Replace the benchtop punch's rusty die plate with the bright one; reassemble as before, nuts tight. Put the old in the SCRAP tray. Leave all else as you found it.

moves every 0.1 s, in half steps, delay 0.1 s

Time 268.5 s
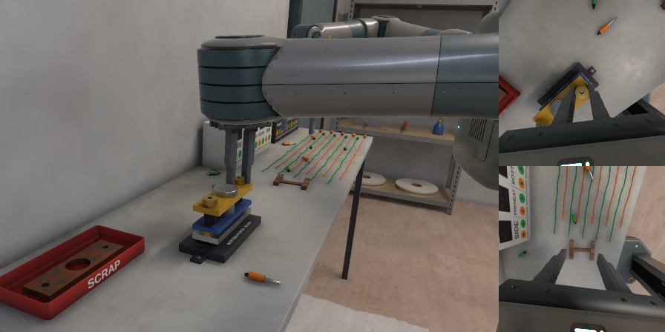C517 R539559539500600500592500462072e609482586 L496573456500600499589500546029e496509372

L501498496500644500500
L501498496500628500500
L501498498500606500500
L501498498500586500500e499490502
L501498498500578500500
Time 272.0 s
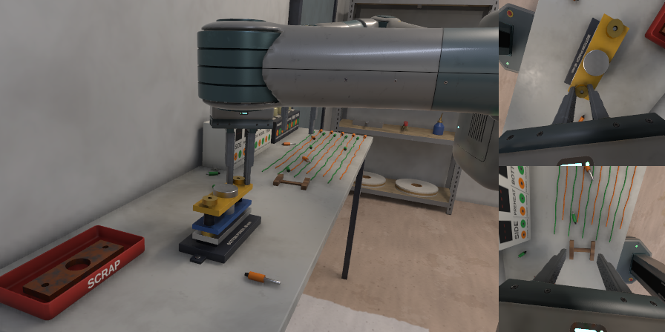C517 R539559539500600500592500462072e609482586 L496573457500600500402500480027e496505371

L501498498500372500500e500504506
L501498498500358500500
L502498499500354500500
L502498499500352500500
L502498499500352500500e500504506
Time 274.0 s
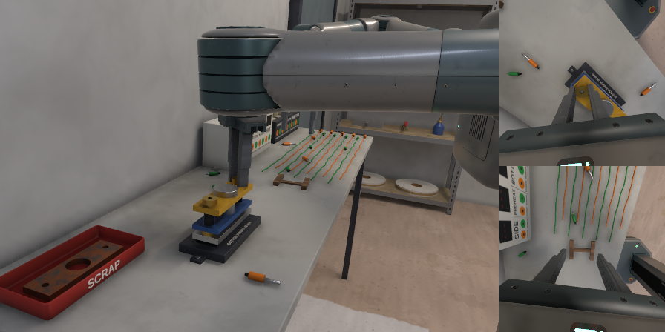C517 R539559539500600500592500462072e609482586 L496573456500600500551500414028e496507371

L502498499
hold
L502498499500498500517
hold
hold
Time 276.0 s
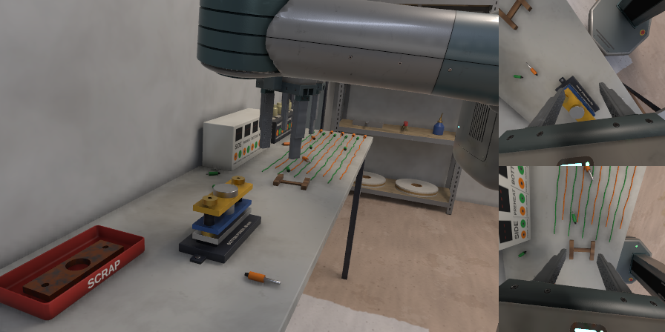C517 R539559539500600500592500462072e609482586 L517553451499600500562501421081e496495369

hold
L502498499
hold
hold
hold
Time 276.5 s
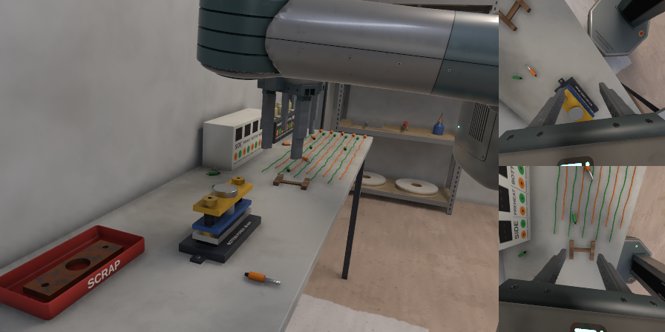C517 R539559539500600500592500462072e609482586 L518553451500600500562500421081e496495369

hold
hold
hold
hold
hold
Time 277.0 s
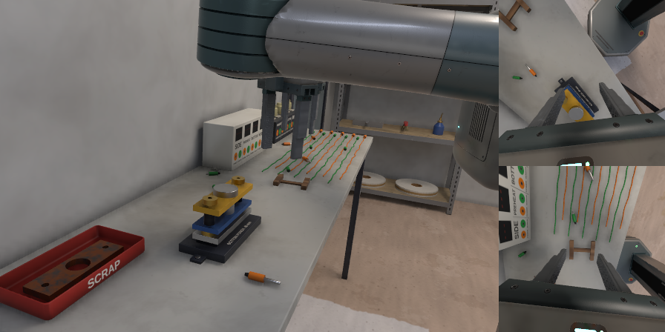C517 R539559539500600500592500462072e609482586 L518553451500600500562500421081e496495369

done
